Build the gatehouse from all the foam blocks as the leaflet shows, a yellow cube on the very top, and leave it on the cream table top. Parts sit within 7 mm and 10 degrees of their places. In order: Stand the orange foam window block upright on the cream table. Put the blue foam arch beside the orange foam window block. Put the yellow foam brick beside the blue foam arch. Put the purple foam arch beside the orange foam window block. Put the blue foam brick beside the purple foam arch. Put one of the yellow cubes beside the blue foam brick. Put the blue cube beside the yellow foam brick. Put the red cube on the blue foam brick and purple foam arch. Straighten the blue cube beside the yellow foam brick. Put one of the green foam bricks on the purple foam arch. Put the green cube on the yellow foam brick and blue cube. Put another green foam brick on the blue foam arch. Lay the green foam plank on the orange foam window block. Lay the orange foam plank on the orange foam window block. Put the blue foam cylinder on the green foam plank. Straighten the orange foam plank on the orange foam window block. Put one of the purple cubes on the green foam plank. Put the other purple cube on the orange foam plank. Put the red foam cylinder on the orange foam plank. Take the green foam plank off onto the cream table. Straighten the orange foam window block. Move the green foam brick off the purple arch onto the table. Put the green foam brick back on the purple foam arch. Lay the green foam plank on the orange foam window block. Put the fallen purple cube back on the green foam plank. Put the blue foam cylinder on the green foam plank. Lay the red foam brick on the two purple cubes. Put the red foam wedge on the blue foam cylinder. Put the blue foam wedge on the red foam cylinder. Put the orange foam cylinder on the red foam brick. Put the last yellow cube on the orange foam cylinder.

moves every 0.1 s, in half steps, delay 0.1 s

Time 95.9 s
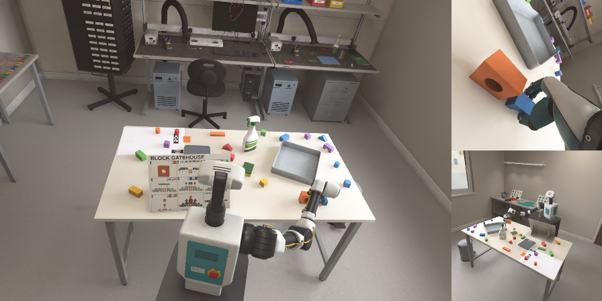C539 R665808530526597499502500600032t515522624i524569625m506569626r490543556l478542551e607778445

Rt500506499i500497499m500497499
Rt501500500i500499500m500499500
Rt500498500i500502500m500502500
Rt500496500i500504500m500504500
Rt500491500i500512500m500512500r500499502l500499501
Ri500510500m500510500r500500504l501497503
Rt500495500r500499504l501498505
Rt500499500m500501500r500497504
Rr500498504l500500502
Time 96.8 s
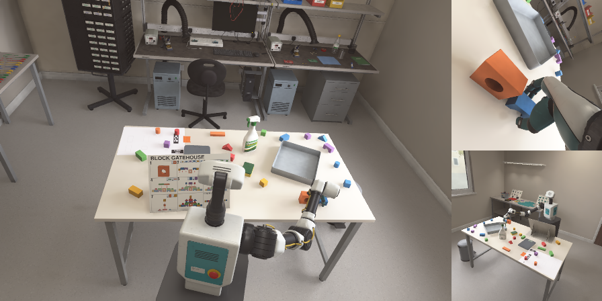C539 R665808530526597499502500600052t515513624i524580625m506580626r490542560l479539555e607778445

Rr500499505l500500502
R498486498
R498470498l500500502
R498444498r500500501
R498422498l501500502
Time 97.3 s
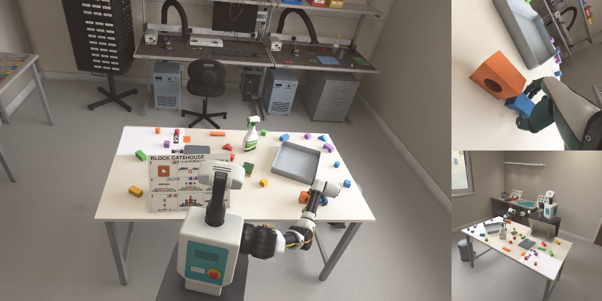C539 R665804530526597499502500600052t515513624i524580625m506580626r490540566l478539558e607777445

R498402498
R496384499
R496374499
R498368498
R498368496
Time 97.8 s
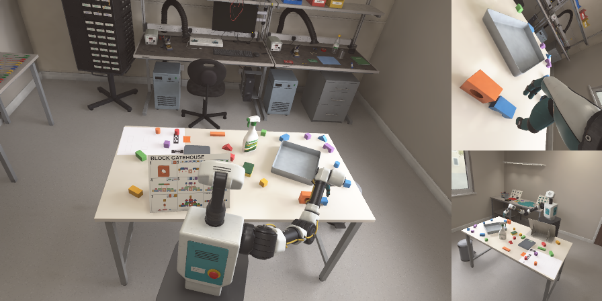C539 R665781530526597499502500600052t515513624i524580625m506580626r490540566l479539559e610766451

R498370496
R496370497
R496368499
R496370499
R498368496
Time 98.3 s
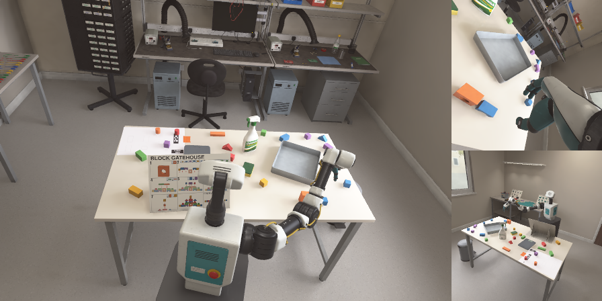C539 R665748530525597499502500600052t515513624i524580625m506580626r490540566l479539559e609747462

R496378497
R496396497
R496426499
R498460498
R498486498
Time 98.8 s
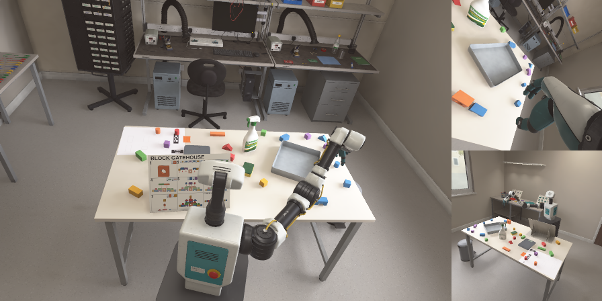C539 R665727529525597499502500600052t515513624i524580625m506580626r490540566l479539559e606727468

hold
hold
hold
B499504503
B496510509
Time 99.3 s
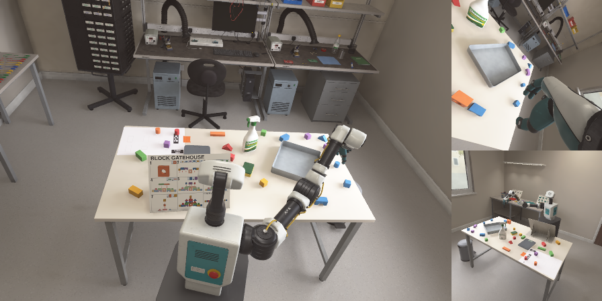C539 R665727530525597499502500600052t515513624i524580625m506580626r490540566l479539559e605727468

B493517517
B490525524
B487532529
B484538535
B481544542
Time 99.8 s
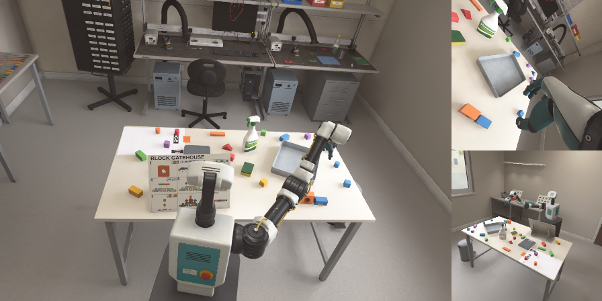C539 R642727539526597501495500600052t515513624i524580625m506580626r490540566l479539559e584727474

B478549547
B476553551
B475557554
B473560557
B472563560
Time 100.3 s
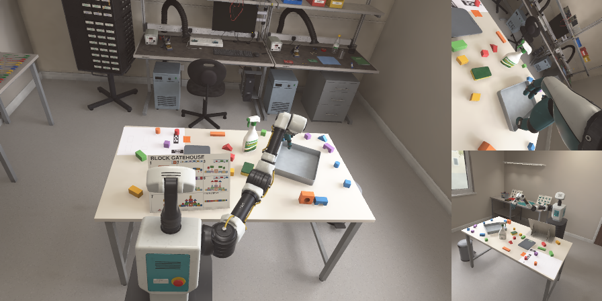C539 R580727555525597506475500597052t515513624i524580625m506580626r490540566l479539559e540727479

B471564562
B470565562
B470565562
B471564561
B472562560
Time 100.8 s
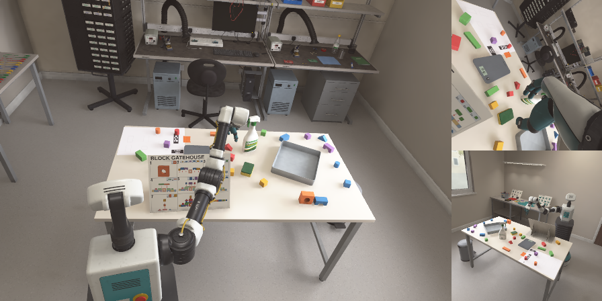C539 R516727558523597511456500590052t515513624i524580625m506580626r490540566l479539559e487727475

B473560557
R500496496 B475556553
B477552549
B480547545
B483541539
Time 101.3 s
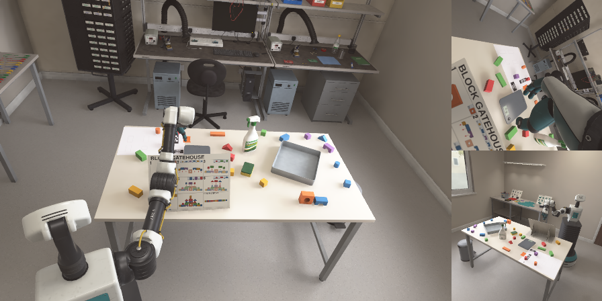C539 R450726547521597516438500578052t515513624i524580625m506580626r490540566l479539559e444727462

B485536534
B488529527
B491522521
B494515514
B497507507
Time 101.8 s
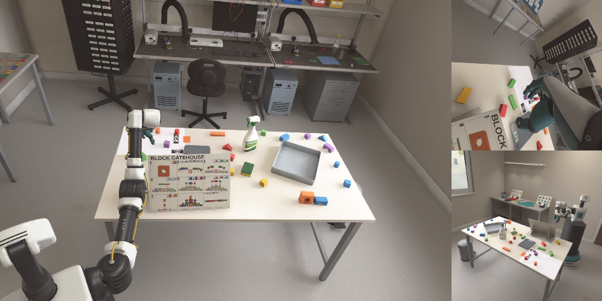C539 R423727538519597517431500573052t515513624i524580625m506580626r490540566l479539559e424727453

hold
hold
hold
hold
R487510487501510498500
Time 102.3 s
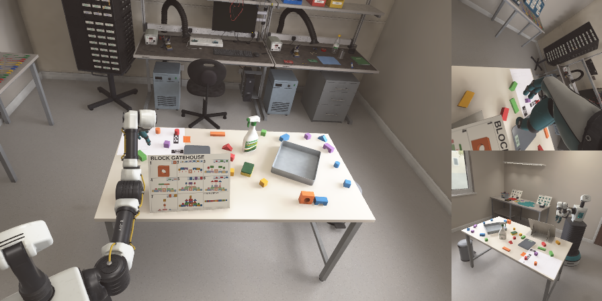C539 R421727538519597517431500572052t515513624i524580625m506580626r490540566l479539559e423727452

R478532483501522498500
R468554480500532497500
R465562477500538497500
R460566473500542497500
R460570473501544496500
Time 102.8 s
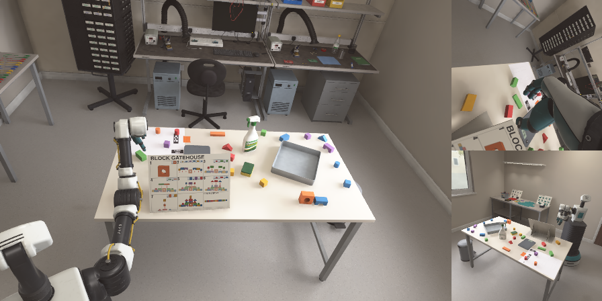C539 R415737535524596513448501585052t515513624i524580625m506580626r490540566l479539559e418745451

R461570475501544496500
R464574477501544496500
R471574482500544497500
R476578486500544497500
R481580488500544497500
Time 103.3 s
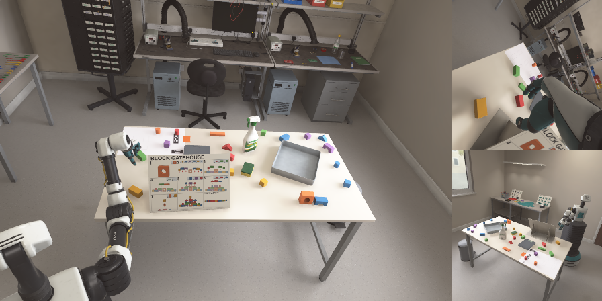C539 R407757529529596503486502599052t515513624i524580625m506580626r490540566l479539559e410760445

R487580490501542496500
R492582494501542496500
R497584498501542496500
R501582498501542496500
R501582498501544496500
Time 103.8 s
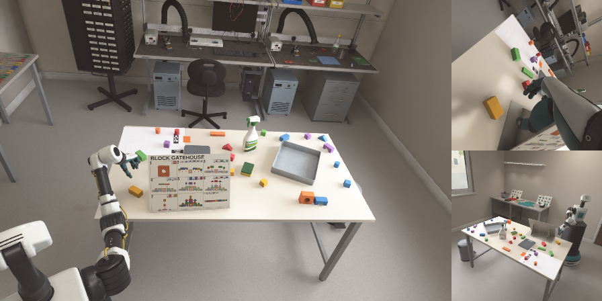C539 R405778528531595492521501598052t515513624i524580625m506580626r490540566l479539559e405767440

R501580498502542497500
R501574498501538498500
R503560500501532498500
R501544498500524497500
R501522498501514498500
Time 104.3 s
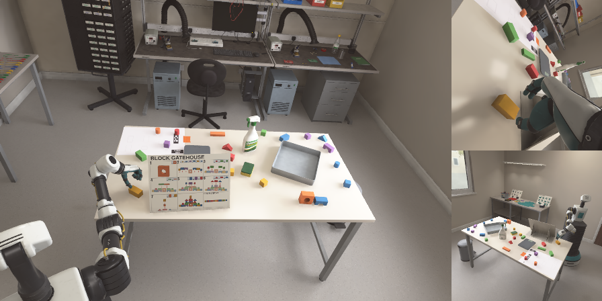C539 R406794528530594484547500588052t515513624i524580625m506580626r490540566l479539559e402766439

hold
hold
R501496496
hold
hold
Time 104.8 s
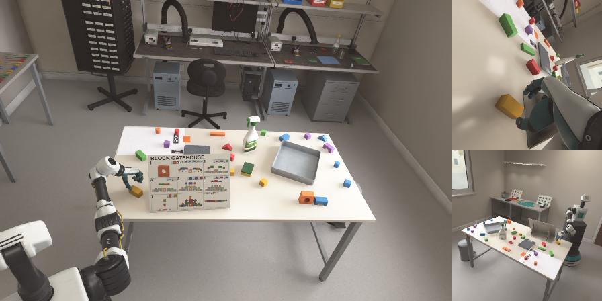C539 R406796528530594483551500586052t515513624i524580625m506580626r490540566l479539559e401766439

hold
R502518494
R505540494498498499500
R505554494
R502546497500498500500
R501538496
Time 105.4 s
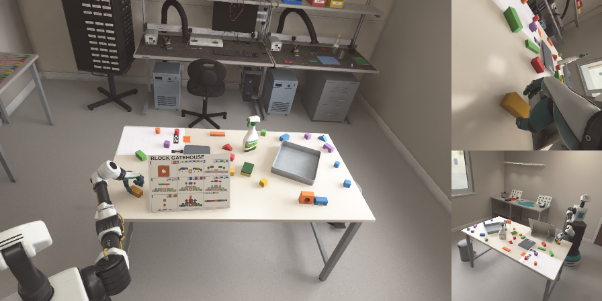C539 R407806528530594483550500587052t515513624i524580625m506580626r490540566l479539559e402769438

R498526496
R498512496
hold
hold
hold
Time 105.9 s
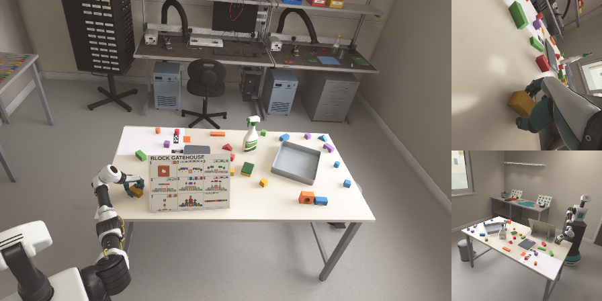C539 R406809528530594483549500587052t515513624i524580625m506580626r490540566l479539559e402770437

Rt500505500i500495500m501495500
hold
Rt500505500i500495500m500494500
Rt500504500i500495500m500494500
Rt500504500i500495500m500494500
Rt500504500i500495500m500494500
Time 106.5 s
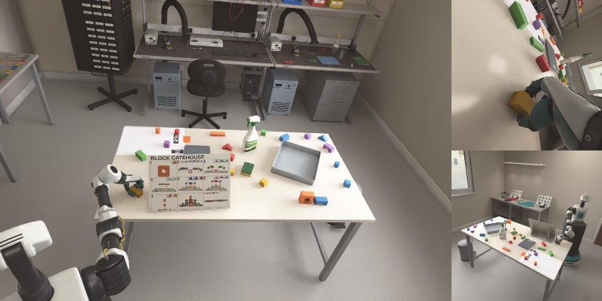C539 R406809528530594483549500587037t515520624i524572625m506571626r490540566l479539559e402770437

Rt500504500i500495500m500494500
Rt500499500i500495500m500499500
Rt500499500i500495500
Rt501504500i500499500m500497499
Rt501511498i500498499m500495498r500500498l500500499
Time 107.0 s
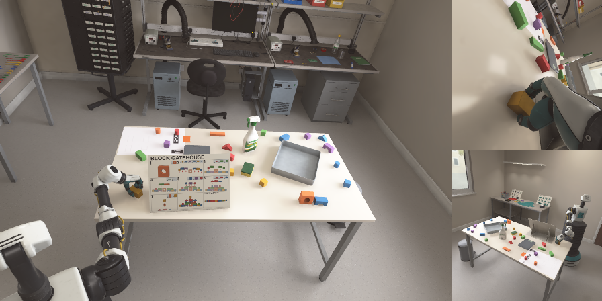C539 R406809528530594483549500587033t515520625i524567626m506567626r490540566l479539559e402770437

Rt501515497i499497499m500493498r500500497l500500497
R501494496i499495498
R501480496r500500497l501501497
R500464497r500500497
R500440497500498500500l501501498
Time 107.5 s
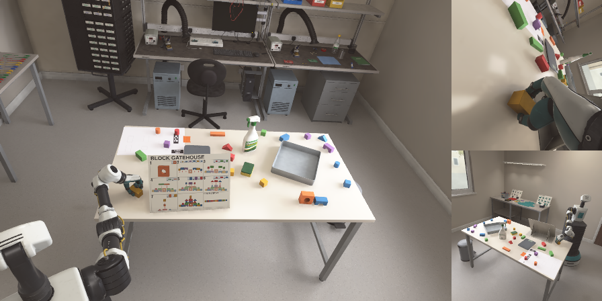C539 R406807528530594483549500587031t515522624i524568625m507568626r490540562l479540555e403770438

R500422497500496500500t501511498r500500497l500500498
R500402497500490500500
R500386497500486500500r500501497l500500498
R500380497500484500500
R500376497500484500500
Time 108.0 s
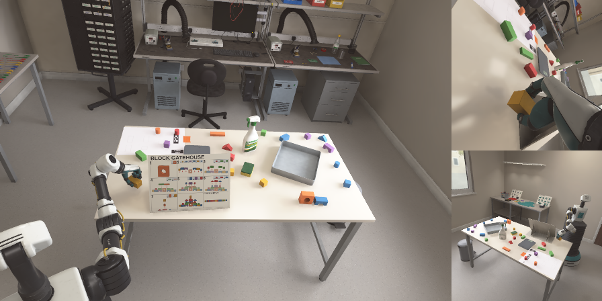C539 R407785528531594486542500591031t515522624i524568625m507567626r490541558l479540552e402765440

R500378497500484500500r500501498l500501499
R500378497500486500500
R500378497500486500500
R500378497500484500500r499501499l500501499
R507380501500484500500
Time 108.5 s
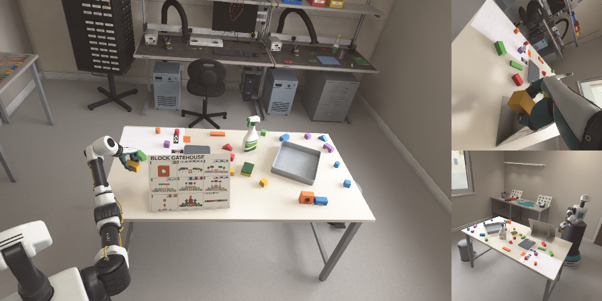C539 R406756528533594489530500595031t515522624i524568625m507567626r490542556l478541551e400752445

R519384508500484500500
R542396521500484500500
R559414531500484500500
R565442533500488500500
R561462530502490501500
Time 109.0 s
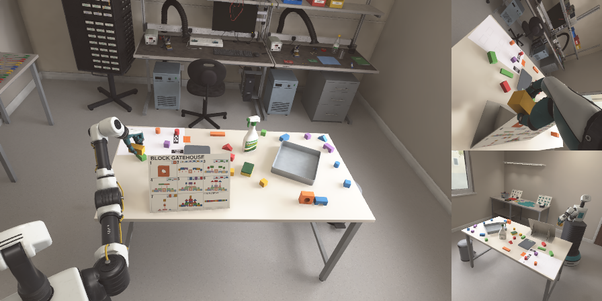C539 R417735534534594493518501598031t515522624i524568625m507567626r490542556l478542551e405733449

R538482517
hold
hold
Rt500512497i500495499m499493497r500501500
hold
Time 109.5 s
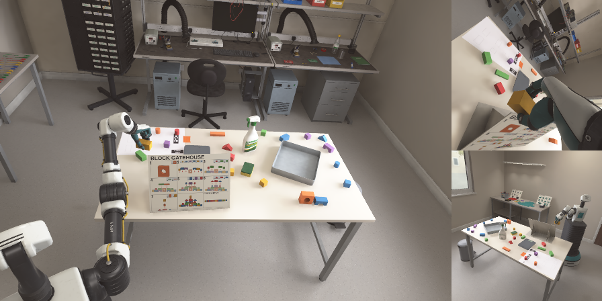C539 R421733537533594494516500599031t515522624i524568625m507567626r490542556l478542551e408730450

hold
hold
B499499500
B498496499
B497492498
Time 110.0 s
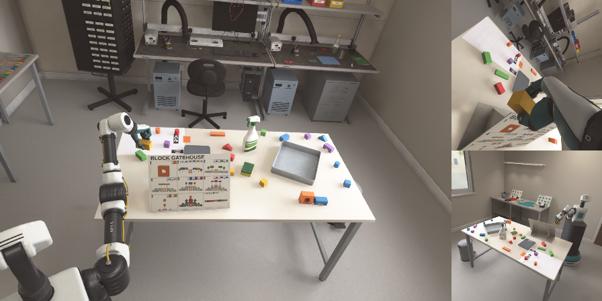C539 R422733537533594495516500599031t515522624i524568625m506567625r490543556l478542551e408730450

B496489497
R504498498 B495486497
B493483496
B492480495
B491477495
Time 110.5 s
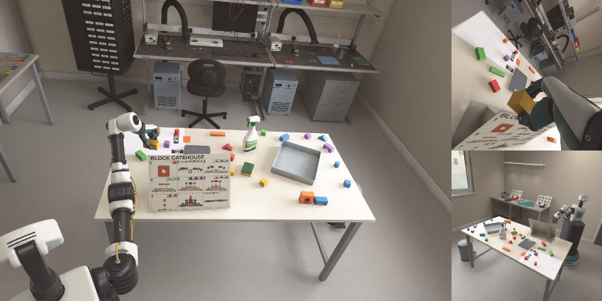C539 R433733539533594494517500599031t515522624i524568625m506567625r490543556l478542551e418730452

B490474494
B488471493
B487469492
B486466492
B486464492
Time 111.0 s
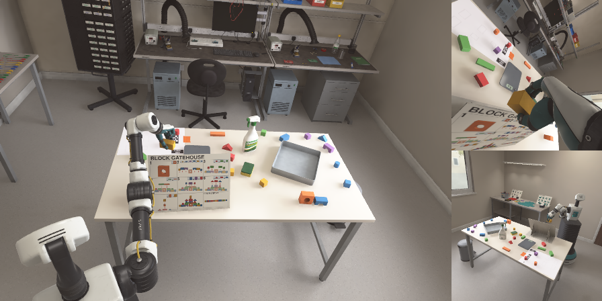C539 R455733541533594493520500598031t515522624i524568625m506567625r490543556l478542551e437730454

B485462491
B483460490
B482457490
Rt499512498 B482456489
B482454489
